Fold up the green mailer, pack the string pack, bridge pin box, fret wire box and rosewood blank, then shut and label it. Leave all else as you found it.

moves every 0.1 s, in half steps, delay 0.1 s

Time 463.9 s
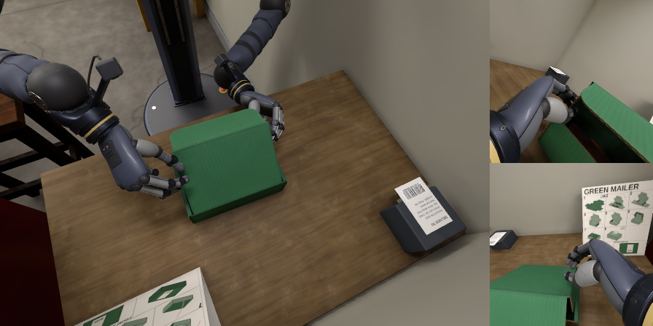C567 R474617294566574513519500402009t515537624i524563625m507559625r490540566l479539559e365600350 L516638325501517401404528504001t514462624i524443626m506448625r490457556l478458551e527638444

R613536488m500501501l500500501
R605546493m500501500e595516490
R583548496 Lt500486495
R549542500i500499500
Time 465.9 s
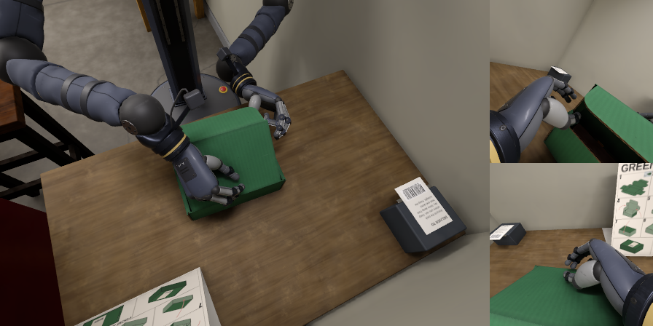C567 R498633296566574514521500402010t516534624i524560625m507559625r490540566l478539560e389607349 L516637331500523403404527507029t515475624i524431626m506431625r490459563l478461558e529638447

L493472556518502502500t500497500i500502500m500501500r500501502l501500501
L501468540513496501500i500502500m500501500r500500501
L512462528507490500500t500496500i500505500m500505500
L515458519506486501500t500497500i500506500m500504500
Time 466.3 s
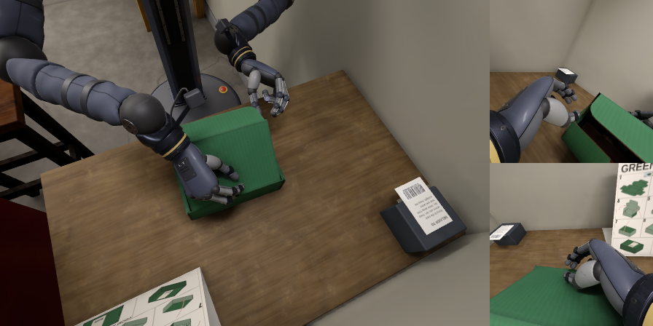C567 R498632296566574514521500402011t515534624i524560625m507559625r490540566l478539560e389607349 L516631342501534406403525508021t515471624i524435626m506434625r490460566l479461560e532637456

L516456513504486499500t500496500m500505500
L508454504508490494500t500498499i500503499e492502471
L490454492514496493500t501491497i499505498m500504498r500500498l500500498e489502456
L466454479519502489500t499500500i500501500m500499500r500500499l500500499e476504437
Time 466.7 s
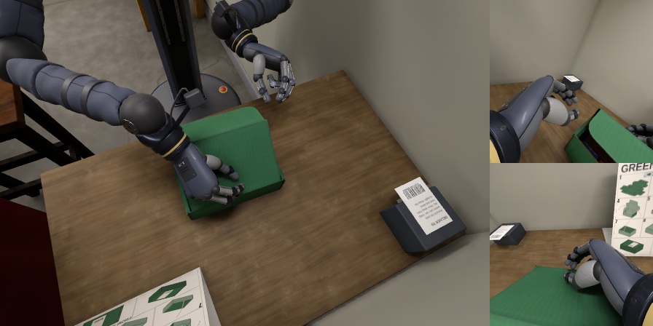C567 R498632296566574514521499402011t515534624i524560625m507559625r490540566l478539560e389607349 L518622344509540409404526502010t515466624i524442625m506440625r490460566l479461560e530638454

Rt497496501 L444456468524506486500t500496499i500502499m500502499e463502421
L436466467519508489500t500493498i499504499m500504499r500499498l500500498e455500424
L437482468511506495500t502487495i499506497m500507497r500500497e454500440
L440496473505502497500t500505502i500496501m500498501r500500499l501500500e455500456
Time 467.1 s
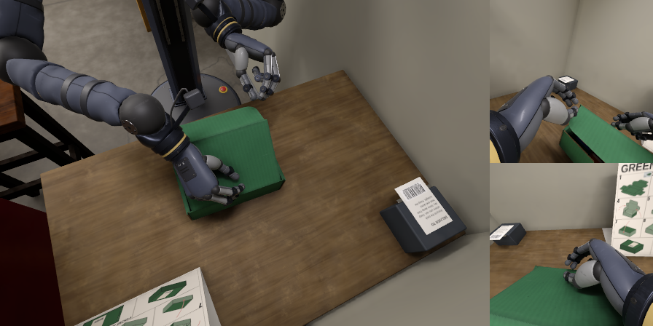C567 R498632296566574514521500402011t515534624i524560625m507559625r490540566l478539560e389607349 L507614338509552415406533510000t516459622i523446624m506444624r490460564l479461558e523638439

Rt496496501 L440504476t500505502i501497501m500497501r500500502l500500502e455500466
L439516479i500498501m500497502r500500501l500500501e454500476
L440524480t499503501i500498501m500499501r500500501l500500501e457500483
L457518486i500498501r500500501l500500501e470500489
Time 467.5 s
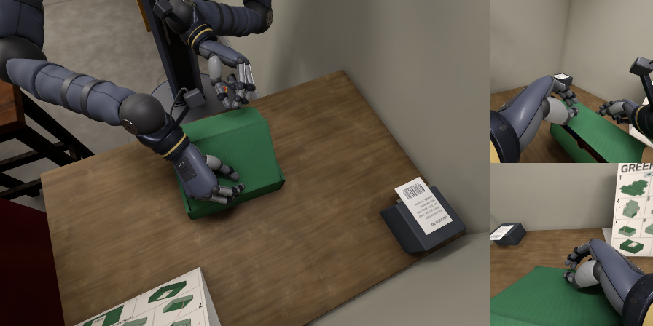C567 R498632296566574514521500402010t515534625i524560625m507559625r490540566l478539560e389607349 L494616333510553416407534511004t516462623i523444625m506442624r490460565l479461559e512639431

L481508494
L497502499
hold
hold
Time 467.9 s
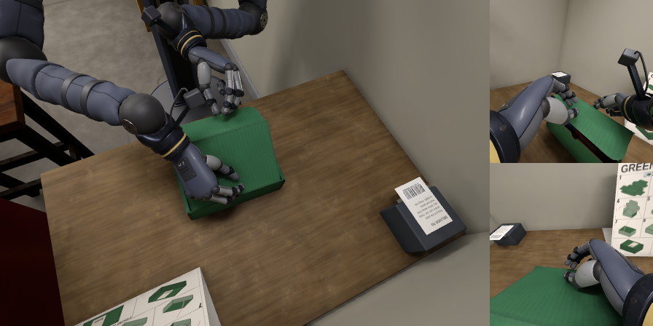C567 R498632296566574514521500402010t515534625i524560625m507559625r490540566l478539560e389607349 L490618332509553416407534511008t515464624i523442626m506442625r490460566l478461559e509638429

R491506501501502502500 L496508501500502500500
R481506504501504502500 L488520501500504500500
R479506505500504500500 L487526499
R486504505500502500500t496496500 L492524498500502500500
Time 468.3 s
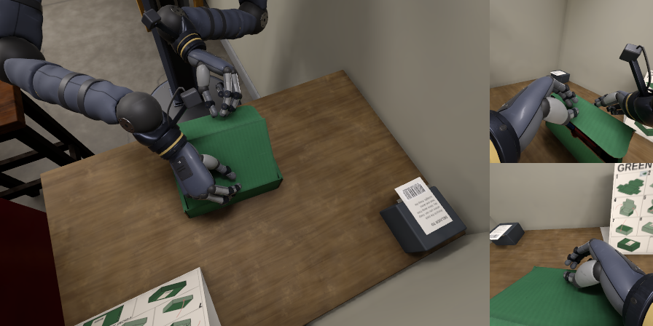C567 R495633296566574513519500402011t515534625i524560625m507559625r490540566l478539560e387608349 L488620332508553415407534512008t515464624i523442626m506442625r490460566l478461559e509639430

R494504502 L498526497501502502500
R497504499 L503526493
L505524489
Rt497497500 L504520488m500499501
